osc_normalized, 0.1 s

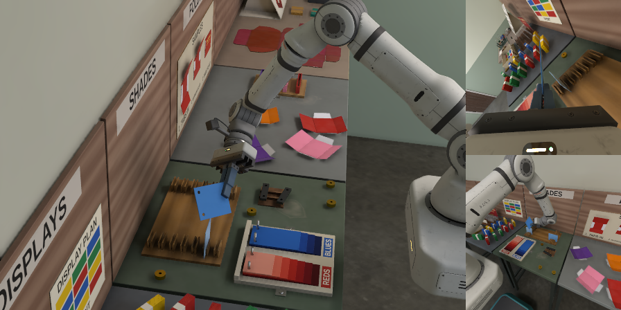R 605 1 145, 7 86 -50, 75 -38 -55, 2. Base. Camera 413 1366 1067, 11 -85 -51, -99 -16 5

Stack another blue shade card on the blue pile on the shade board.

[-0.078, -0.012, -0.005, 0.066, 0.066, -0.073, 1.00, 0.000, 0.000, 0.000]
